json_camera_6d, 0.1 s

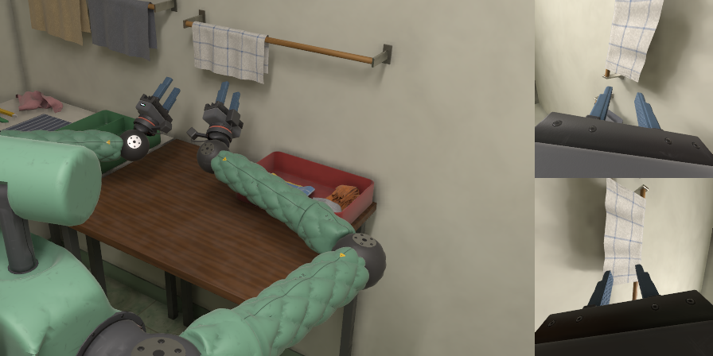R -101 -237 1675, 18 -88 45, -56 -47 -69, 40. L -275 -263 1764, 46 -83 31, 31 48 82, 40. Camera 903, 2 -88 -48
{"right": {"position": [-0.101, -0.237, 1.675], "rotation": [-0.810, 0.129, 0.572, -0.558, -0.466, -0.686], "gripper": 0.040}, "left": {"position": [-0.275, -0.263, 1.764], "rotation": [0.828, 0.284, -0.483, 0.313, 0.482, 0.819], "gripper": 0.040}}

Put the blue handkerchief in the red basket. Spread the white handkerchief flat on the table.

{"right": {"position": [-0.092, -0.230, 1.671], "rotation": [-0.834, -0.017, 0.551, -0.479, -0.471, -0.741], "gripper": 0.040}, "left": {"position": [-0.271, -0.267, 1.767], "rotation": [0.828, 0.279, -0.486, 0.322, 0.473, 0.820], "gripper": 0.040}}
